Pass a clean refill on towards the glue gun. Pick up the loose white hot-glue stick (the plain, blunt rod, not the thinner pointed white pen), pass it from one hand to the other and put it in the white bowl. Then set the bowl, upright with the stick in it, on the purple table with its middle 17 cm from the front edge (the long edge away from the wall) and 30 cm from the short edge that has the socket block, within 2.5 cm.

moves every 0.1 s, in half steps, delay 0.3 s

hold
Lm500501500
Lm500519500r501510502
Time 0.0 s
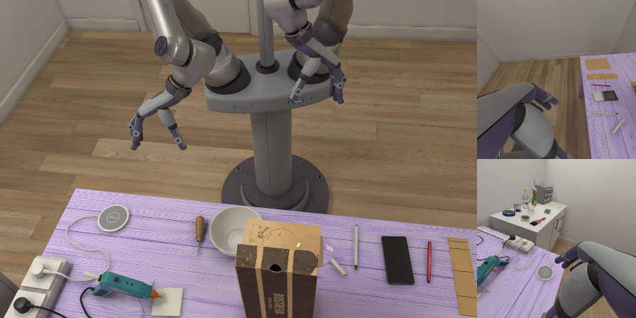C551 R428706436496593462402502517106t516488636i528615637m505616638r482616634 L530689448481590461408470475106t517512636i528385637m505384638r482384634

Lm500542495r504541499
Lm500565476r506569479
Li500501500m500560461r505569459
Lr503542463
hold
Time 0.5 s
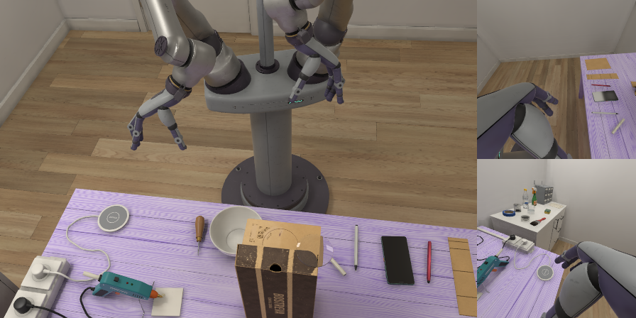C551 R428706435496593462402502517106t516488636i528615637m505616638r482616634 L530689448481590461408470475096t517512636i528385637m505414636r485410636

Lm500503494r500505490
Li500501500r500504491
R502500500500498502500t500506501i499494501m500494500r501494500 L500502498498502498500t500494501i499509501
R506500499499494506500t500511501i499489501m500488500r501488500 L501506494495506493500t500489501i499514501r500501496
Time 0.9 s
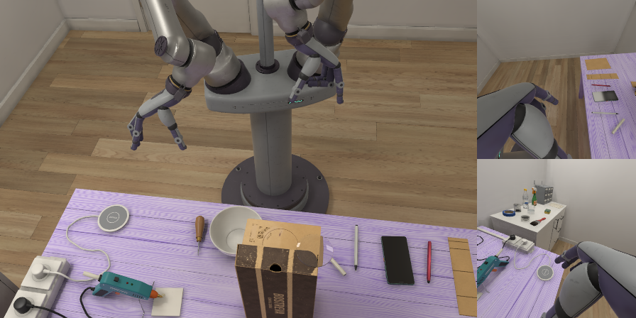C551 R428706435496593462402502517106t516488636i528615637m506616638r482616634 L530689448481590461408470475071t517512636i528386637m505463600r489466597

R510502497497488512500t500511501i499487500m500488500r501488500 L499512488492510487500t500487501i499514501
R516504498496484516500t500512500i499490500m500488500r501489500 L500518482488516482500t500488500i499512499
R520502498494480519500t500511500i499490500m500488500r501489500 L501522478487520478500t500490498i499511490
R521502496493478521500t500511500i499489500m500488500r501489500 L503522476485522476500t500490492i499511483
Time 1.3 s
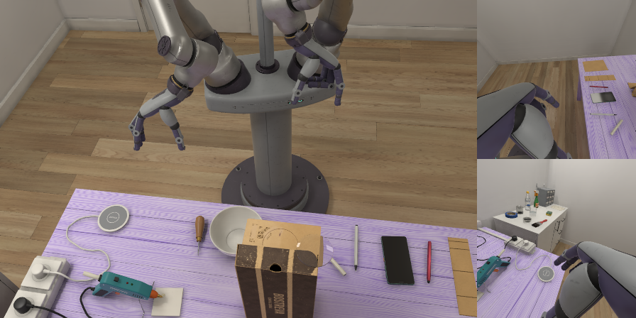C551 R428706435494592461401499514095t517496637i528606639m505608638r483607634 L531690447483590459406472478058t517504637i527397638m506463599r489469588

R521504496493476521500t500511500i499490500m500488500r501489500 L501524476485524476500t500489484i499512478
R523504497494474519500t500510500i499490500m500488500r501488500 L503524476487524478500t500487481i499511484
R522504499494474519500t500509500i499489500m500488500r501488500 L501524474489524478500t500489486i499511492
R523504497494474519500t500509500i499488500m500488500r501488500 L501526474489526476500t500490491i499510498
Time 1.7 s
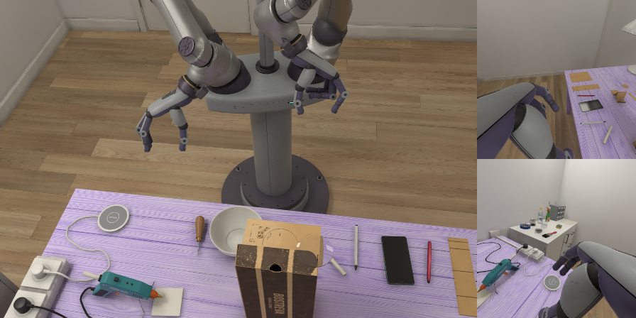C551 R432707434487589456401485499067t517509637i526593638m506593638r484594634 L531695442491587452401488496035t517490633i526412626m506463599r489469588

R521504496494474519500t500509500i499494500m500495500r500494500 L503526474489528476500t500490495i500506499
R520504498494474517500t500501500m500499500r500495500 L503524474491528479500i500505499
R520504498494472517500t501508499i499493499m500496499 L503526474490528481500t500496499i499505498m500501498r500501499
R521504496494472517500t500502500i500497500m500498500 L503526472492530481500t500500499i500502500m500501500r500500501
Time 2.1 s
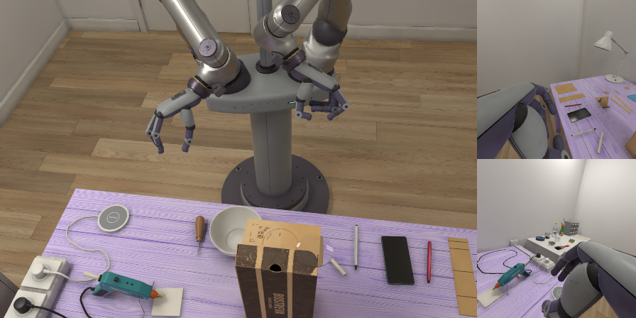C551 R437707433483584449407470481042t517521637i525579638m506578638r486579634 L532700436496584446401505515014t517475615i525426615m506463599r489469588

R521504496494472515500t500506499i500495499m500498499 L505526472492530481500t500500499i500501500r500501500
R521504495492472513500t501516497i499492498m500495499 L506528470494530483500t501494498i500506497m500501497r500501497
R523504495492470513500t500501500i500501500m500501500 L506530470496530483500t500499500i500499500m500499500r500499500
R525506495494470513500m500501501 L506530470496532483500t500498500i500502500m500500499r500500499
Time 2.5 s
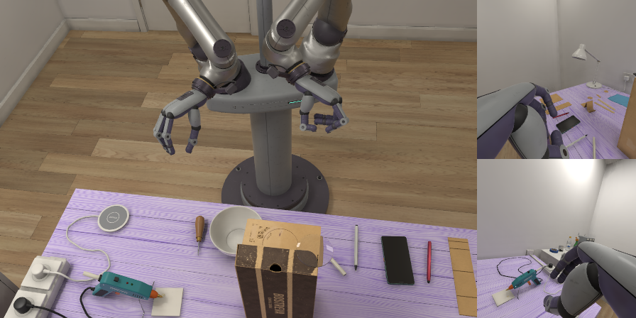C551 R442708432484579441418456464032t517526637i525575638m505575638r486576634 L533706429496581442409522536007t517470613i525430613m505464598r489470588

R523506497494472513500m500503501 L504530470496532483500t499501501i500496502m500499502r500499502
R523508495495470511500 L506532468498532486500
R521508493495468509500 L506532468498532486500
R523508493495468509500t500499500 L506532467500534486500t500501500
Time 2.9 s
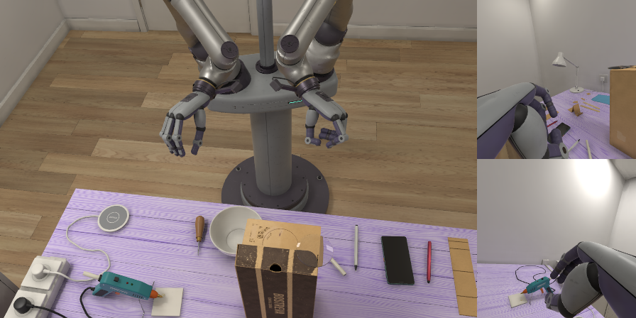C551 R447709431490575434433446449029t517530636i525574638m506575638r486576634 L534712423492580441424534556003t517468612i525432613m505464597r489470587

R525508491497468510500 L506534467499534488500
R525508491497470510500 L508534467501534488500
R523508491497470508500 L506534467502532486500
R526510489497468506500 L506534465502532486500
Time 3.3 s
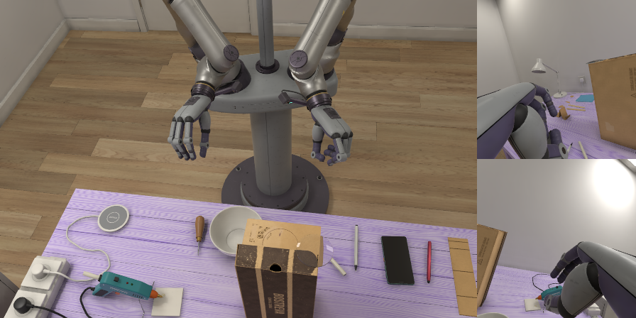C551 R452710429499572431449440438031t517528637i525575638m506576638r486576634 L534719417488581443442541571005t517468613i525430614m506464598r489469588

R526512489497468506500 L504534464502532486500
R528514489499468508500 L506536465502532486500
R528512487499468508500 L504534466504532486500
R528512485501468506500 L504536466504532484500
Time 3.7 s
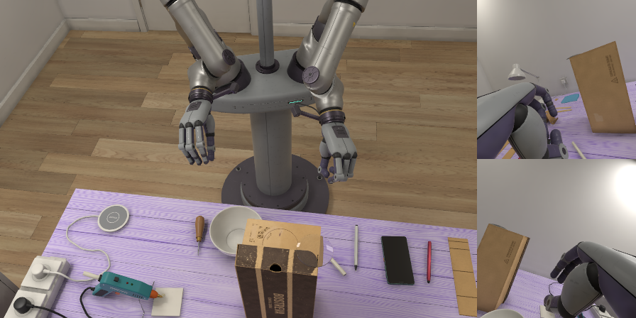C551 R459712426513571431472436429032t517527637i525575638m506576638r486576634 L536728408482584449470544584005t517468612i525430614m506464598r489469588

R528514485501468506500 L504534466504532484500
R528514485501468508500 L504534466504530482500
R530514486501468510500 L504534466502530482500
R530514484501468510500 L502534468502530480500
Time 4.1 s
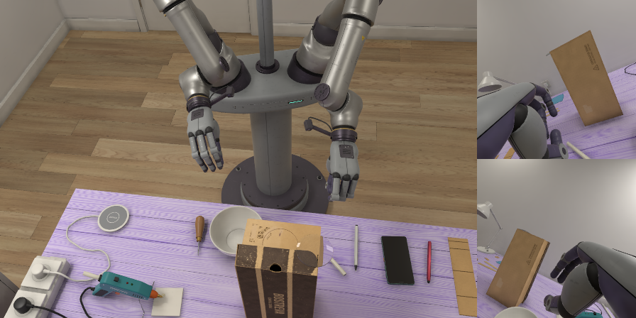C551 R466715424525572435494435425032t517527637i525575638m505576638r486576634 L536736401480588457497543590005t517468612i525430614m505464598r489469588

R530514482501470510500 L502534468505528478500
R528514483501470512500 L500532468505526478500
R528514485500472514500 L500532470503526478500
R526512485501474512500 L497532471503526474500
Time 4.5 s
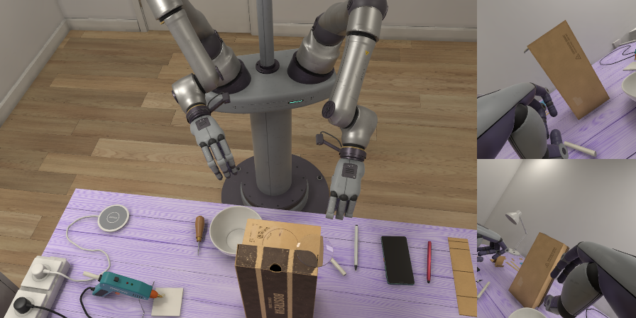C551 R473719420534575443518436425032t517527637i525575638m505576638r486576634 L537745395485592464525538589005t517468612i525430614m505464598r489469588

R524508489501478510500 L497532471503524474500
R515508492501484508500 L497532471503522472500
R509504495499492506500 L499532472503522472500
L499532472503520472500
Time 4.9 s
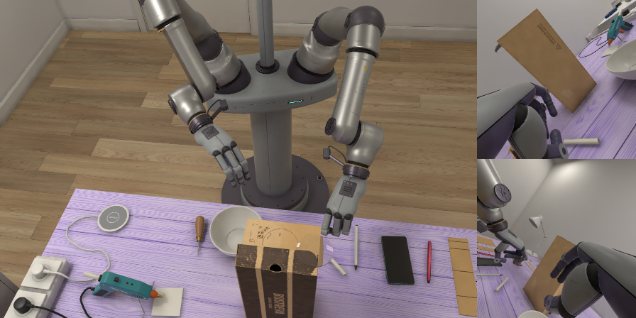C551 R480722418537579451539439431032t517527637i525575638m506576638r486576634 L538752389496595470548528583005t517468612i525430614m505464598r489469588

L501532474504518470500
L499530476502518470500
L498526480501514476500
L498518486500508482500
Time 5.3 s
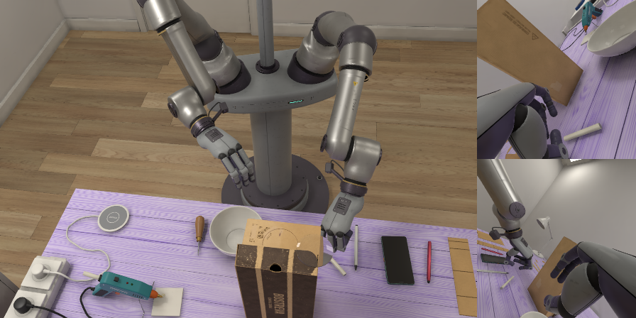C551 R481722417536581453545441433032t517527637i525575638m506576638r486576634 L539759383511596473565513574005t517468612i525430614m505464598r489469588

L499510492501504490500
L500504496500502496500
hold
hold
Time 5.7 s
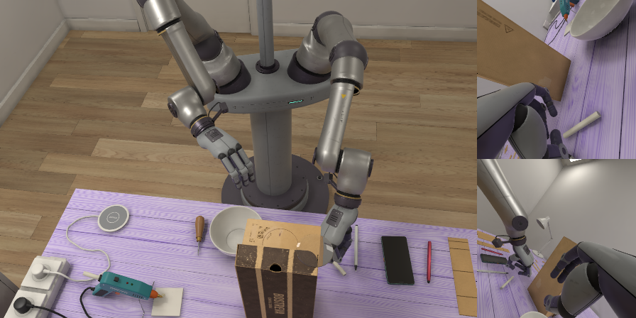C551 R481722417536581453545441433032t517527637i525575638m505576638r486576634 L539764379524593473573501568005t517468612i525430614m505464598r489469588

L502506498496504498500
L502514496493510495500
L504526497487516490500
L507536495483520488500
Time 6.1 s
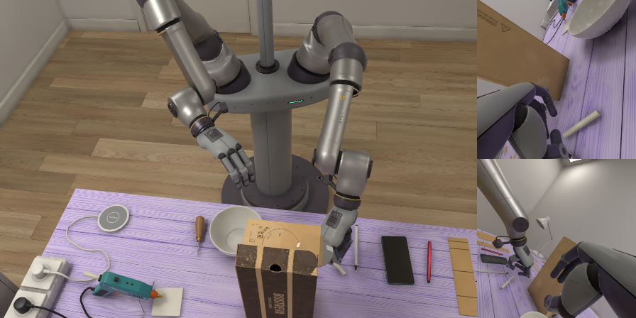C551 R481722417536581453545441433032t517527637i525575638m506576638r486576634 L539764378526593472574500567005t517468612i525430614m506464598r489469588

L507540495485518490500
L504542497489514493500
L502538498
L500530500498502498500
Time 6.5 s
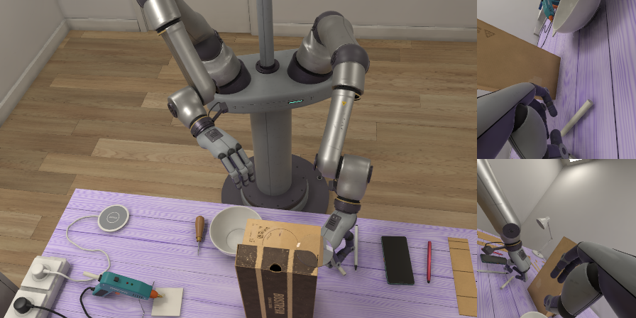C551 R481722417536581453545441433032t517527637i525575638m506576638r486576634 L540771377528587460582500558005t517468612i525430614m506464598r489469588

L500514500
L500506500
hold
Li500499501
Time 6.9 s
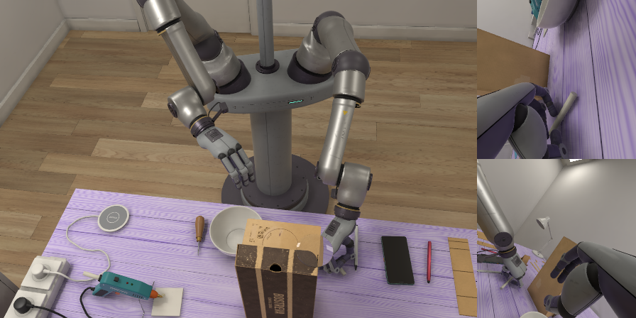C551 R481722417536581453545441433032t517527637i525575638m505576638r486576634 L541777376529585455584500554005t517468612i525430614m505464598r489469588

Lt500498500i500502501
Lt500495500i499504501
hold
Li499504501
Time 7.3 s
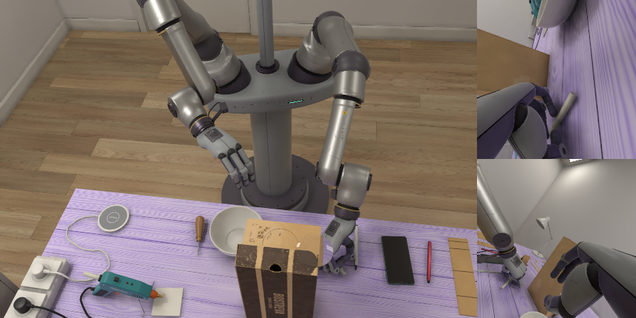C551 R481722417536581453545441433032t517527637i525575638m505576638r486576634 L541777376529585455584500554005t517468612i525430613m505464598r489469588

Lt500498500i499504501
Li499504500
Lt500498500i499504500
Lt500497500i499504500
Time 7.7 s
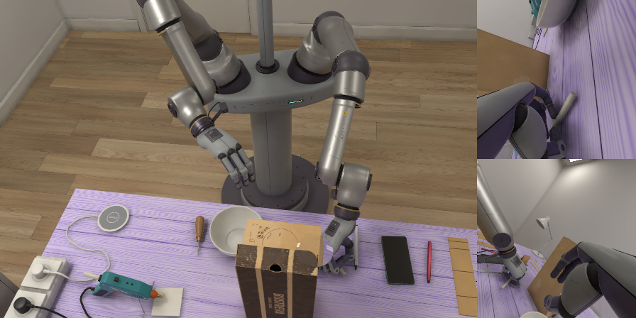C551 R481722417536581453545441433032t517527637i525575638m505576638r486576634 L541777376529585455584500554000t517464613i524435614m505464598r489469588

Lt501500500i500500501
Lt501499498i500500499m500501497r500501497
Lt501498498i500501499m500502495r500502495
Lt500496498i500502499m500502495
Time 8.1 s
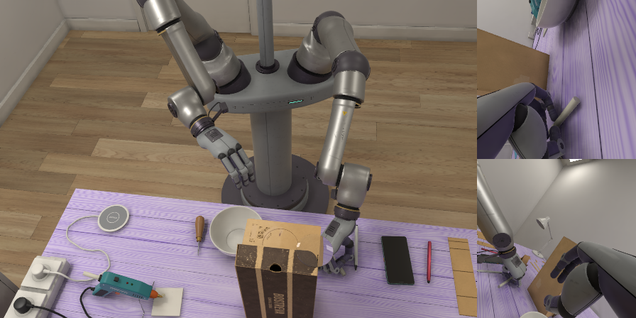C551 R481722417536581453545441433032t517527637i525575638m505576638r486576634 L541778376529585455584500554000t517462613i524440614m506464598r489469588

Lt500497499m500502495r500501495
Lm500502495r500501495
Lm500502495r500501495
L500500500m500502495r500501495
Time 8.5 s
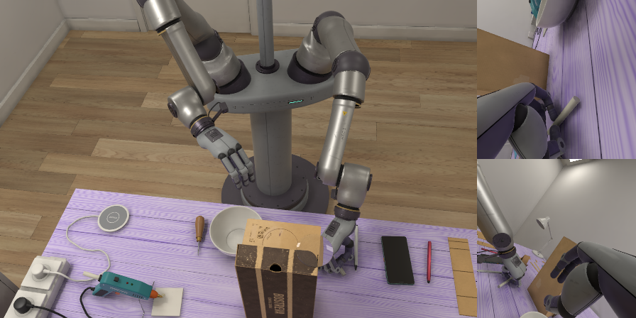C551 R481722417536581453545441433032t517527637i525575638m506576638r486576634 L541778376529585455584500554000t518461612i524439613m505466593r489471584

L500486502i500503499m500501495r500501495
L499470506500500502500
L499458508499494508500t500499499i500502500m500500497r500499497
L497458510500488516500t500500499m500499500r500499500
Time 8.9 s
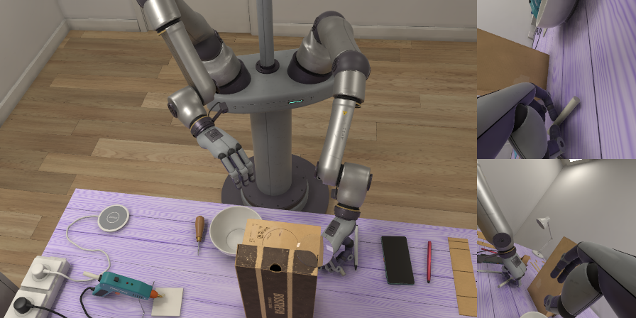C551 R481722417536581453545441433032t517527637i525575638m505576638r486576634 L541777377529585456584500554000t518461613i524439613m506468587r489472577

L486462514501484524500m500499502r500499502
L475464519502482531500m500499503r500500503
L469472522506482531500r500500503
L463478526508480531500
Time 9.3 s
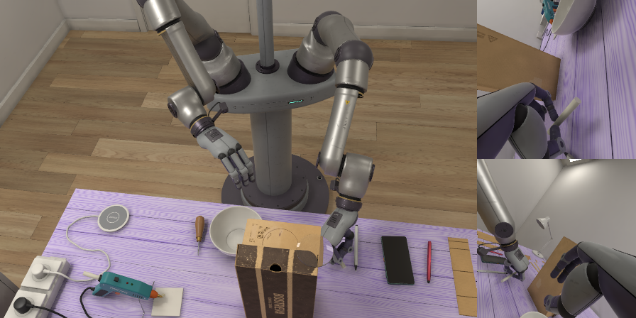C551 R481722417536581453545441433032t517527637i525575638m506576638r486576634 L540769378524587457581507559000t518461613i524439614m505468584r489472574

L458484527508480531500t500498498m500500501
L459484525506480531500i500502499r500500499
L459484525508480529500t500497498i500503499m500500499r500500498
L459482525508480529500m500500497r500500497
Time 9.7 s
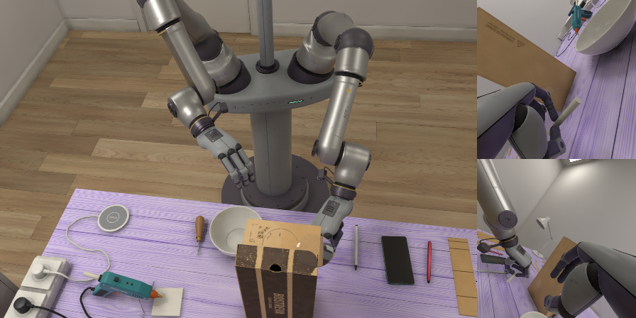C551 R481722417536581453545441433032t517527637i525575638m505576638r486576634 L532763384508592463567522571000t518462613i524439614m505467587r489472578

L458486527509480527500m500501496r500500497
L458486527509480527500i500503498m500501496r500500497
L456484527511478528500
L458484527511478528500
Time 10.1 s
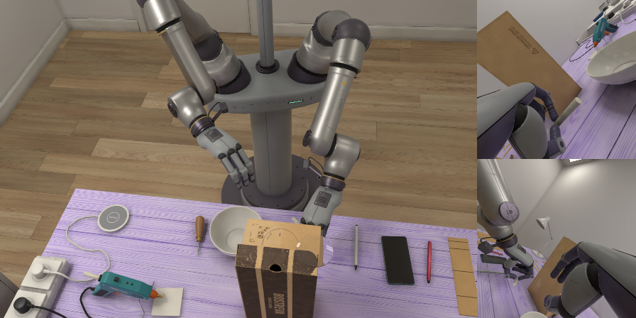C551 R481722417536581453545441433032t517527637i525575638m505576638r486576634 L523760390492594468549532581000t518461613i524439614m506467585r489472575

L456484527511478528500
L458484527511478528500
L456484529511478526500
L456484527511478526500
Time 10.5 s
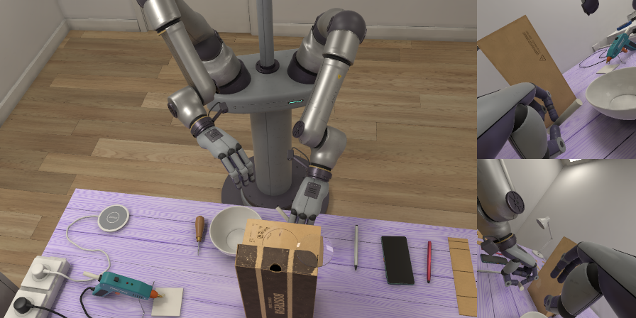C551 R481722417536581453545441433032t517527637i525575638m506576638r486576634 L512756396477593472528534590000t518461614i524440613m505468582r489472573

L456482527511478526500
L458478529511476526500
L467470524509476525500
L475468519509478523500
